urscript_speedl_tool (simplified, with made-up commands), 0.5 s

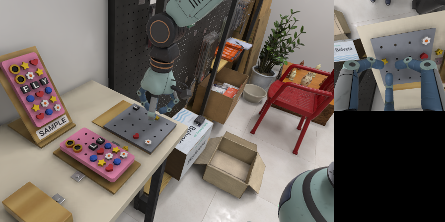R 25 425 540, 0 100 -1, -94 -1 -35, 26, tips 0 -21 133, 19 11 133, -18 10 132. Base. Camera 464, 9 60 79, 99 -15 0

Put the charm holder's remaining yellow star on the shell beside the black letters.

speedl(in_tool([-0.011, -0.021, 0.021, 0.00, -0.01, 0.08]), a=5)
rq_move(207)
set_thumb([0.000, 0.000, 0.000])
set_index([0.000, 0.000, 0.000])
set_middle([0.000, 0.000, 0.000])
set_base([0.000, 0.000, 0.000])
